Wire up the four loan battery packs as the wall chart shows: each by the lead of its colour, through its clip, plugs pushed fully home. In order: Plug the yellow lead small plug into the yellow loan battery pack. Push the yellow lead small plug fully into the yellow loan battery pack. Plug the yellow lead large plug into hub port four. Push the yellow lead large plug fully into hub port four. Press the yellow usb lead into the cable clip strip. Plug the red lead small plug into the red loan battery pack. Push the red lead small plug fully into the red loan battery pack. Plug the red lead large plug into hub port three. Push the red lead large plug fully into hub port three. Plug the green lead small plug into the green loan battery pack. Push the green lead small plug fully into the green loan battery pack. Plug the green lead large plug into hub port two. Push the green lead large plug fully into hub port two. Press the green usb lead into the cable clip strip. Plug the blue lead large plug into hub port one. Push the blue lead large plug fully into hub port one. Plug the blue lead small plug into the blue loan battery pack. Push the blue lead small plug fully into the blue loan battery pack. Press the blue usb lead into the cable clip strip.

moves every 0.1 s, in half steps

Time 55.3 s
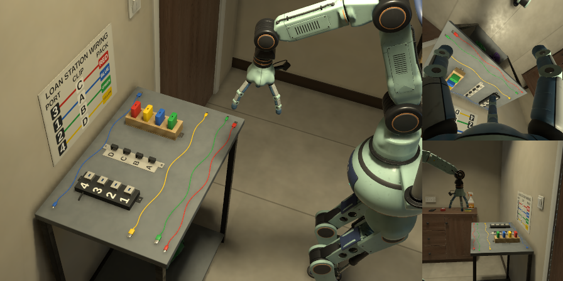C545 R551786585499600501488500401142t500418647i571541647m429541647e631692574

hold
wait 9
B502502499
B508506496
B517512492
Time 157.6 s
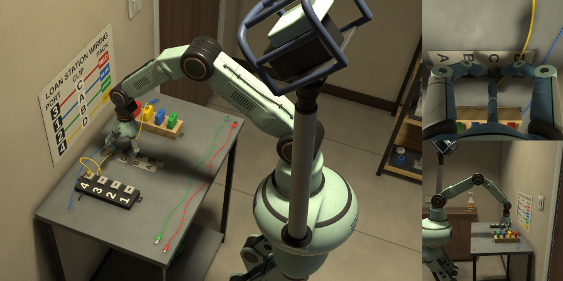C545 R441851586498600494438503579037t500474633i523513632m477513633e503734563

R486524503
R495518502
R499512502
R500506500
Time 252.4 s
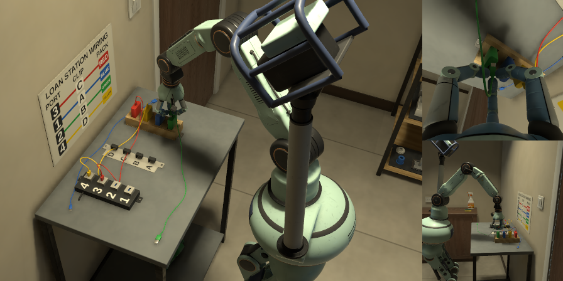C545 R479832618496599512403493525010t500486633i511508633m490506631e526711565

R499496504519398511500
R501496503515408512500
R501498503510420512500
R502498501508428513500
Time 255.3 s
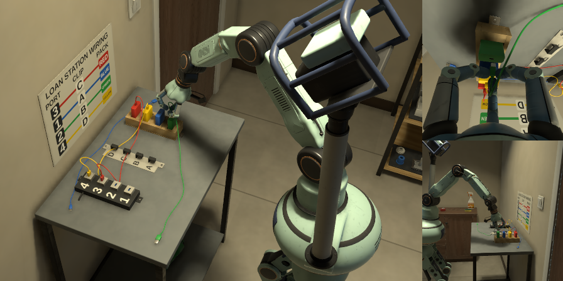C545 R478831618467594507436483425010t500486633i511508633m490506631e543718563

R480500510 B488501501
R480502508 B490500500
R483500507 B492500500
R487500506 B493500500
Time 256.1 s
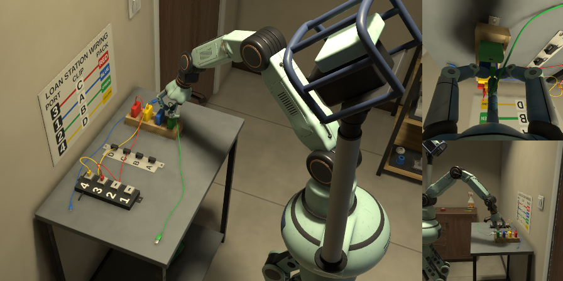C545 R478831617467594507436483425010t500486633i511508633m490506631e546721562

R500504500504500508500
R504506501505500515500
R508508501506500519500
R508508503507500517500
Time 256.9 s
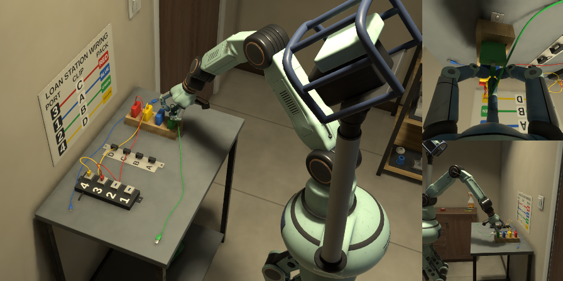C545 R479833618455588512438479424010t500486633i511508633m490506631e549719562

hold
hold
Rt500503498i497496497m502499499
hold
Rt500504498i496496497
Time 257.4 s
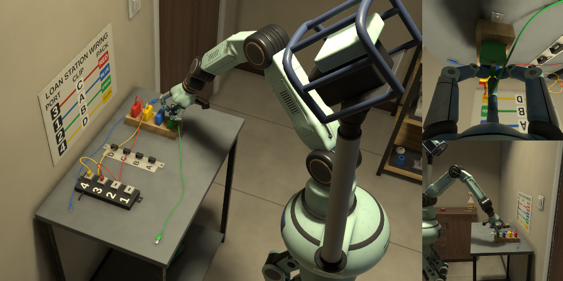C545 R479833618455588512438479424009t500486633i511508633m491505631e549719562

hold
Rm502499499
Rt500504498i495494496
Rt500505497i495494495m503498498
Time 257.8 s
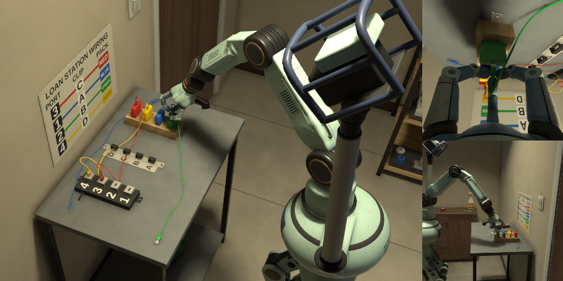C545 R479833618455588512438479424008t500487633i510508633m492505630e549719562

Ri494494495m503498498
Rt500506497
hold
hold
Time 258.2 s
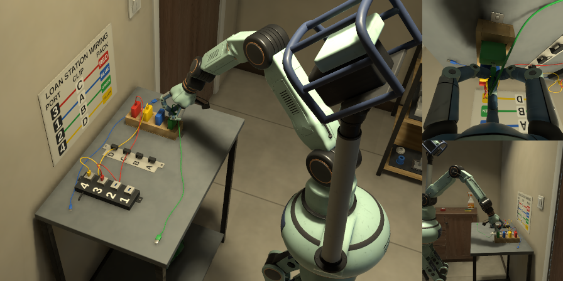C545 R479833618455588512438479424007t500487633i509509633m493504630e549719562

R500500500504498506500
R501498498509498510500
R503498499511498510500
R503500499511496510500
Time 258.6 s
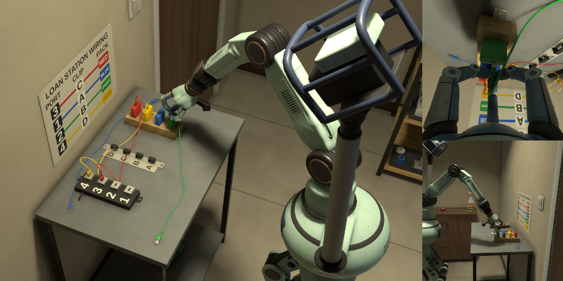C545 R480832618449584517441480422007t500487633i509509633m493504630e549718562

hold
hold
hold
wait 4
R502502501501498496500
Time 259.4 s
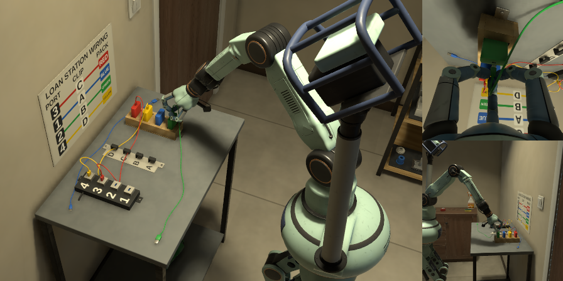C545 R480833618448583518442480421007t500487633i509509633m493504630e550717562

R503502499503494491500
R501502498502492488500
R500500500501492490500
hold
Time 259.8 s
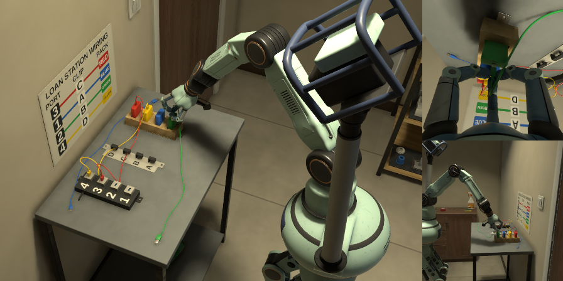C545 R480833618452586517444485418007t500487633i509509633m493504630e549718561

R502500501501498498500
hold
hold
hold
R498500499
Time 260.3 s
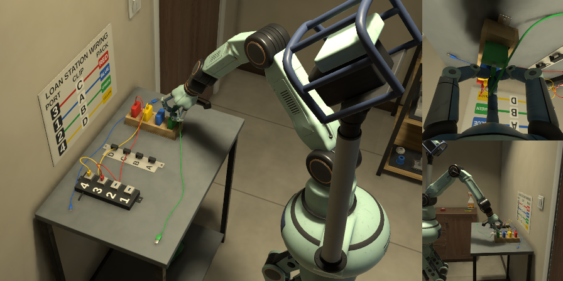C545 R480833618453587516445486417007t500487633i509509633m493504630e549718561

R498502499
R498502499
hold
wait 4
R500502500
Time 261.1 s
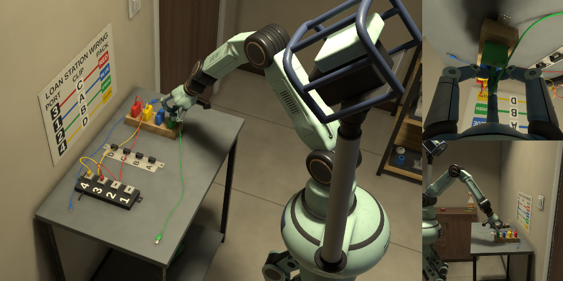C545 R480833618453587516445486417007t500487633i509509633m493504630e549718561

R500504500
hold
R500506500i494492495m503498499
Rt500506496m504498498
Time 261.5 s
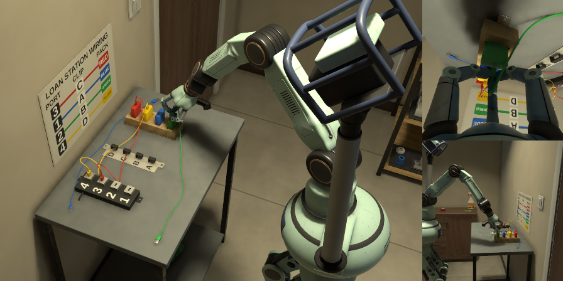C545 R480834618453587516445486417006t500487633i509510632m493504630e549718562

R498506499t500507496i493491494m504498497
R498506499i493491494m505498497
R498506499
hold
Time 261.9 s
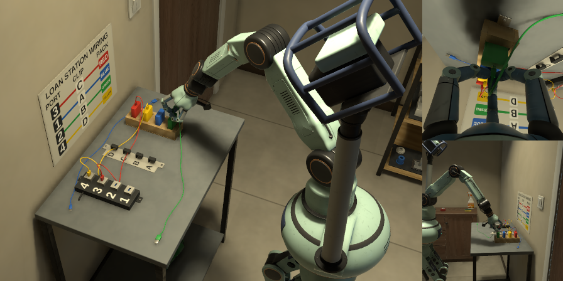C545 R480834618453587516446486417005t500488632i508510632m494503629e549718562

hold
hold
hold
R496506499501500496500
R496508499503500492500
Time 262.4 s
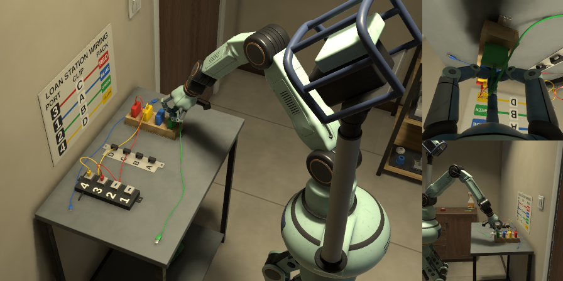C545 R480834618455588517445488417005t500488632i507510632m494503629e548718561

R496508499505500493500
R496506501505500493500
R496506499
hold
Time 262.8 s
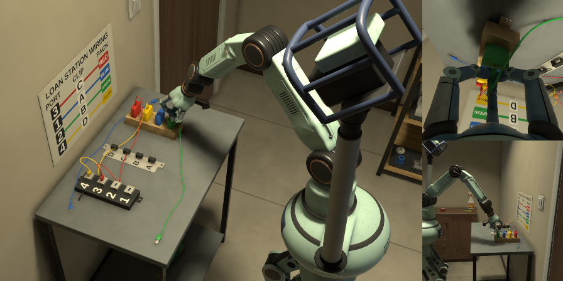C545 R480834618458589519445492417003t500488632i506509631m494503629e547719561

hold
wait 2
R498506499503502497500t500510494i492490493m507497495
R499506497506504494500i491489492m508496495
R499508497509506493500
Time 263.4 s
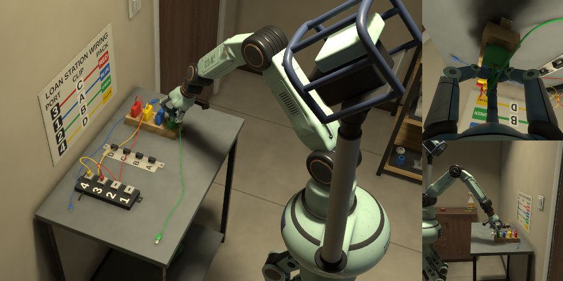C545 R480834618460589522444495417003t500488632i505509630m495502628e547718560

R497508497509506493500m508497495
R497508497506502496500
R498510499
R498510499
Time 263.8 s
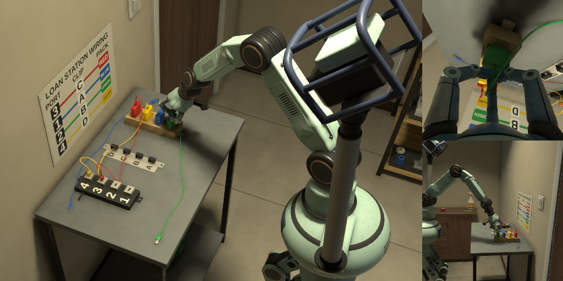C545 R480835618464589527442501418002t500488632i505509630m495502629e546718558

hold
hold
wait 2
R498510499
R498512499
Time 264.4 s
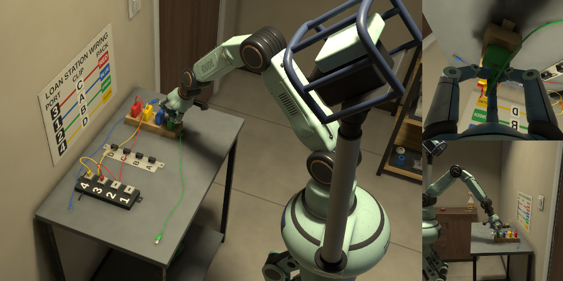C545 R479835618464589527442501418002t500488632i505509630m495502629e545718558

R498514499
R498514499
hold
R499512497
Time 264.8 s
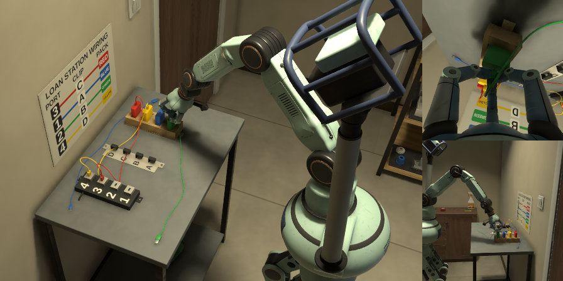C545 R479835618464589527442501418002t500488632i504508629m495502628e545719558

hold
hold
hold
R499508497
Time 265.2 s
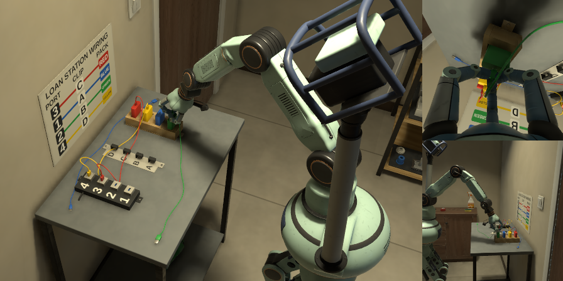C545 R479835618464589527442501418002t500488632i504508629m495502628e545719558

R498504499
R498502499
R500500500t500508495i494493495m506498496
Rt500503499i498497499m502499499
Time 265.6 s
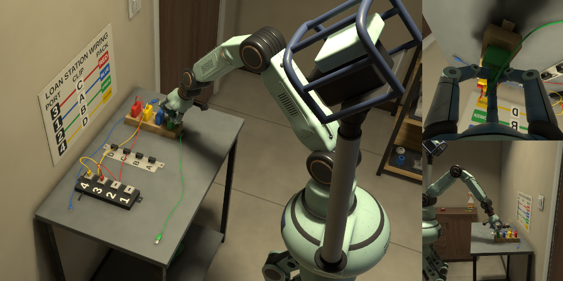C545 R479835618464589527442501418002t500488632i504509629m495502629e545718558

Rt500499500i501500500m499500500
Rt500497500i503501500m497501500
Rt500495499i504502499m496502499
hold
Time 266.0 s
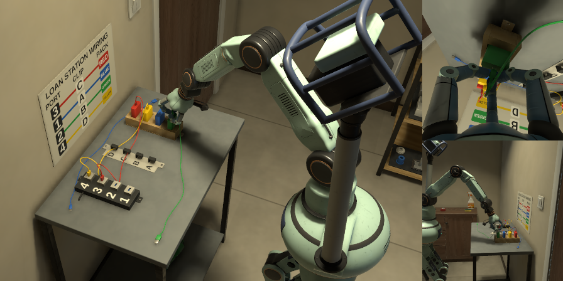C545 R479835618464589527442501418009t500484632i507511629m492503629e545718558

Rt500498500i502501500m498502500
Ri503499502m496503502
R498500499501502498500i505498503m496504503
R500496500493506491500m496503503
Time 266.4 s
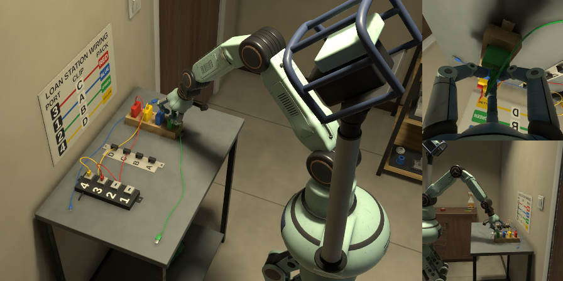C545 R479835618465590526441501419015t500483632i511510631m488506630e545719558

R503492499483510481500i504499501m497502502
R504490501478512477500i502499501
R504490501479512476500m499501501
R504492501479512476500i501500501
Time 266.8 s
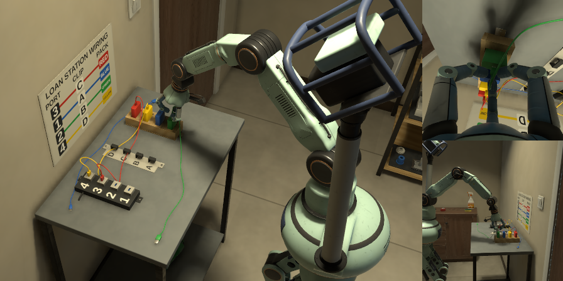C545 R481833618483597514434499425017t500483632i514508632m486508632e543722560

R502492501478512477500
R502492501480512478500
R504492501480510478500
R502496501488506485500
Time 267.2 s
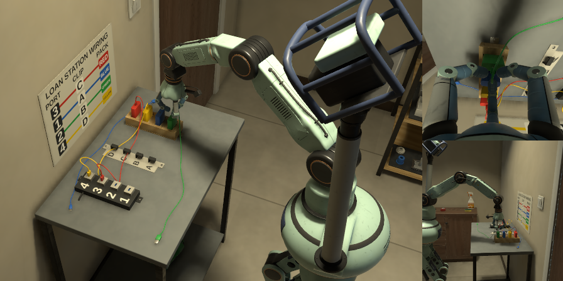C545 R482832617498600502428500430018t500483632i514509633m486508632e539730564

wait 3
R500500500
hold
hold
R498500499t500505500i496497500m504498500
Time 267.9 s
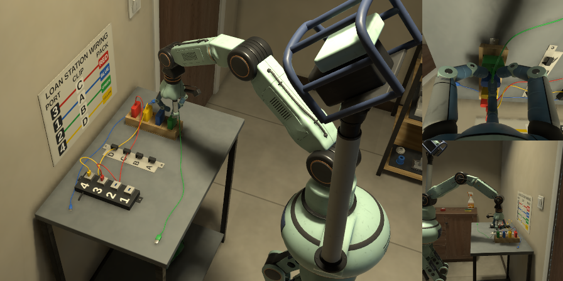C545 R482831617500600500428500431018t500483632i514509633m486508632e538731564

hold
R498502499i495497499m504498500
Rt500504500m504498500
Rt500501499i497498498m503498498
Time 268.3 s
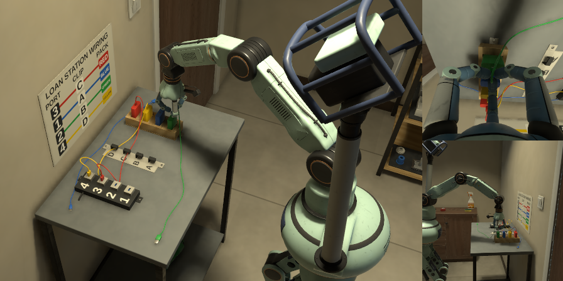C545 R481832617500600500428500431008t500488632i510506632m490506632e538732564

Rt500503500i496498500m504498500
R500502500t500504501m504498501
Rt500504501i501500501m503498501
R500504500t500499500
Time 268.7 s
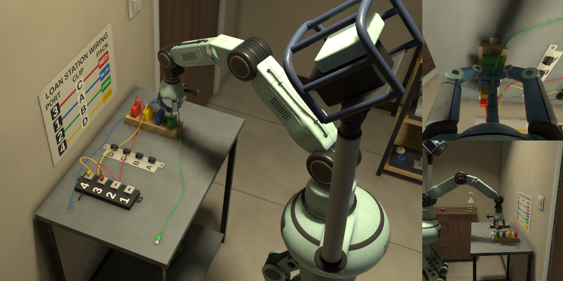C545 R481831617500600501428500431001t500491633i508505633m493504633e538732564

R500506500t500503497i494496496m505497496
R500508500
R500510500t500504498
R500512500m505497497
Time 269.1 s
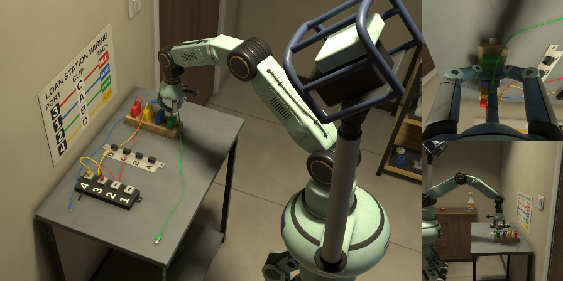C545 R481832617500600501428500431000t500491632i508504632m494503632e538732564

R500514500t500504498i493496496m505497496
R500516500t500505498m506496496
R502518501498500499500i492495495m507496495
R502518501
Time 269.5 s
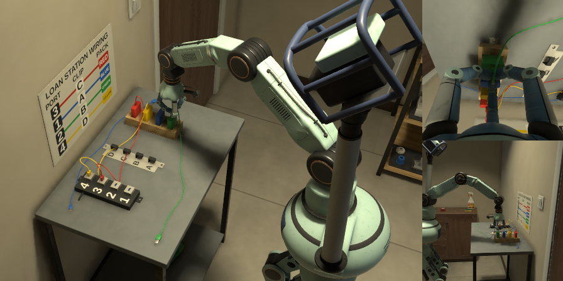C545 R481832617500600501428500431000t500491631i508504632m494503632e538732565

R500520500t500506497i490495494m508495494
hold
Rt500507496i489494493m510494493
hold
